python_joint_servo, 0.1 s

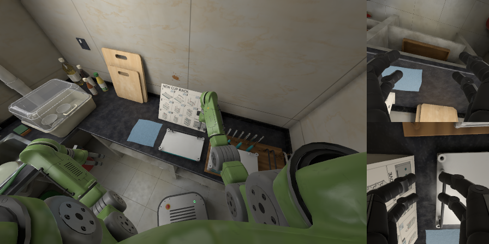R joints 3 4 49 51 133 130 -24, 552 -219 150, 0 1 -100, -90 44 0, 33, tips 18 -25 146, 18 24 147, -18 24 147, -18 -24 147. L joints 44 -10 40 93 126 156 -30, 396 435 206, 22 -6 -97, 26 96 0, 90, tips 18 55 147, 18 -51 147, -18 -51 147, -18 51 147. Torso joints 800. Base. Camera 103 -11 858, 57 -9 -81, -16 -99 0
right.servo_j([0.049, 0.063, 0.848, 0.895, 2.328, 2.267, -0.416])
right.gripper.move(0.033)
right.move_thumb(0.018, -0.025, 0.146)
right.move_index(0.018, 0.024, 0.147)
right.move_middle(-0.018, 0.024, 0.147)
right.move_ring(-0.018, -0.024, 0.147)
left.servo_j([0.771, -0.173, 0.702, 1.616, 2.194, 2.719, -0.524])
left.gripper.move(0.090)
left.move_thumb(0.018, 0.055, 0.147)
left.move_index(0.018, -0.051, 0.147)
left.move_middle(-0.018, -0.051, 0.147)
left.move_ring(-0.018, 0.051, 0.147)
torso.move(0.800)
base.move(0.000, 0.000, 0.000)

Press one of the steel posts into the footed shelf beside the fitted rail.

right.servo_j([0.169, 0.046, 0.925, 0.866, 2.274, 2.334, -0.582])
right.gripper.move(0.034)
right.move_thumb(0.018, -0.024, 0.146)
right.move_index(0.018, 0.025, 0.147)
right.move_middle(-0.018, 0.025, 0.146)
right.move_ring(-0.018, -0.025, 0.147)
left.servo_j([0.770, -0.172, 0.701, 1.616, 2.195, 2.718, -0.523])
left.gripper.move(0.074)
left.move_thumb(0.018, 0.048, 0.147)
left.move_index(0.018, -0.039, 0.147)
left.move_middle(-0.018, -0.039, 0.147)
left.move_ring(-0.018, 0.040, 0.147)
